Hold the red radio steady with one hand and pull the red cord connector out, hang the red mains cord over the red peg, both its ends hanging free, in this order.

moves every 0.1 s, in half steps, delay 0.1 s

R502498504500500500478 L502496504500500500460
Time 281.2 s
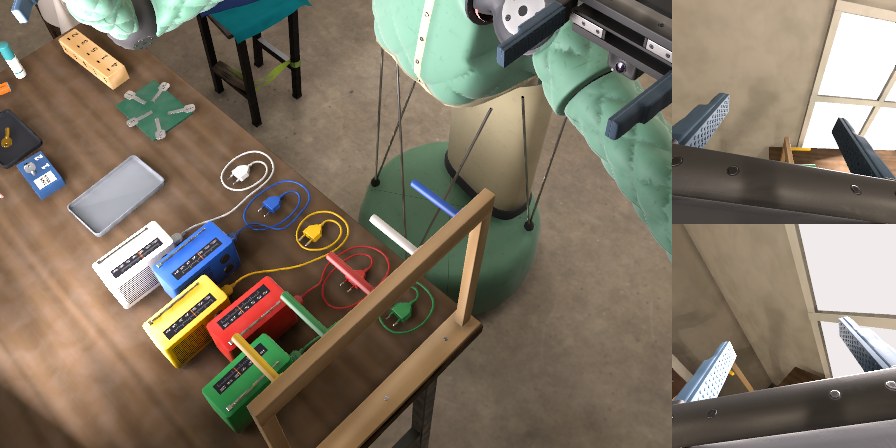C557 R387633407497507400401509504110e383735529 L539613350421507440440508580110e626720351

R508508503506496498500 L496514500498500500460
R520524501515492493500 L487542491494500498460
R530542498525488490500 L478572478490502495460
R540556495533484486500 L472592472486502493464
R546562495537482485500 L472608472485502491500
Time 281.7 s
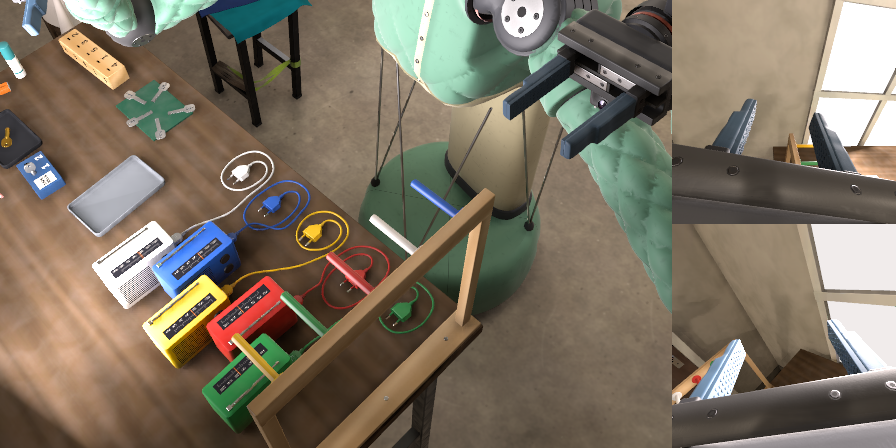C557 R391640407504520402401515499088e382734529 L535625347420506440441514580047e620732351

R550566498541480483500 L476614476485504491500
R552568498541482483500e506488476 L482616479485506491500
R552568498539484483500e510496473 L487614483487506489500
R553572494542484481500e512498469 L495618488487508489500
R553572494542488481500e512498469 L501616490489508489500
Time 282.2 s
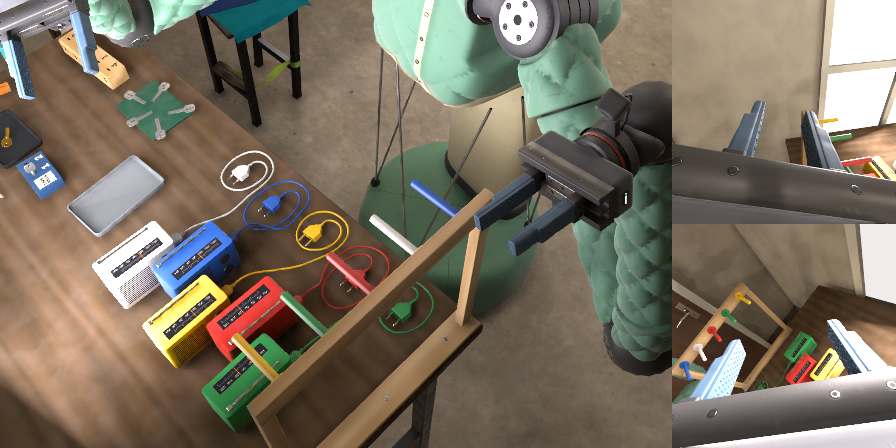C557 R405660405525551418406532492088e383731526 L530656340418505443447530579040e606770363

R553576492542492481500e514504467 L506618494491508489500
R555580488542494481500e519508461 L512622501493510487500
R555582486542498481500 L518618507495512488500
R557590482543502483500 L523620512499514486500
R558594480541508485500 L527618520503516486500
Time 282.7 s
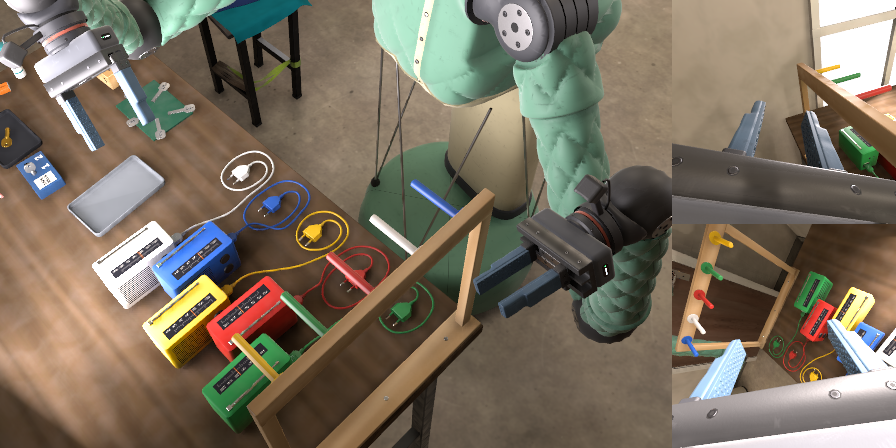C557 R419682401540572444414550503088e386732519 L533689339414510451458541581040e604800390

R556594476539512489500e505494486 L530616528505518488500
R552600474539516493500e503490488 L531616538509522489500
R546598475536520497500e512500477 L535612547511524489500
R544600471534522503500e510490477 L538608557515528489500
R540600471533522508500e503474480 L539602569519532489500
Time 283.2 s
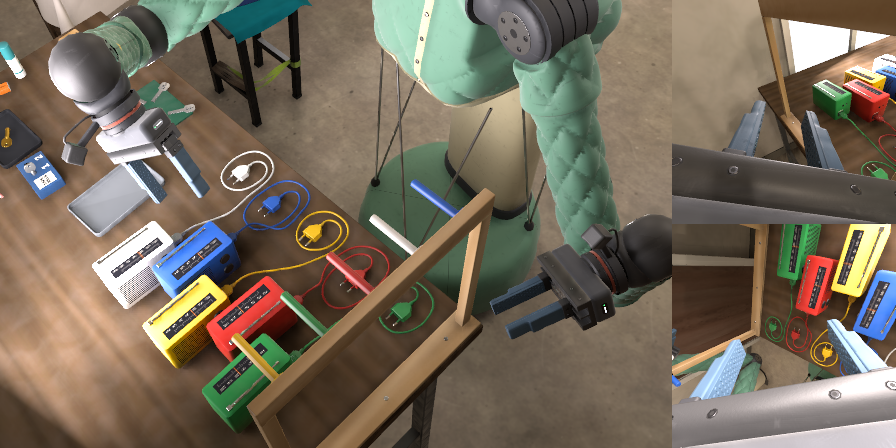C557 R433708393540585466420551533088e389733514 L541720348408522468478538590040e611817419

R536602473531524514500 L538594581521536492500
R532604472529524518500 L538588589523538494500
R528602470528524522500 L535580595526540496500
R524600472526524526500e519462453 L531570599528540496500e530506578
R522596476524522526500e517458455 L525558596526538498500e553492574
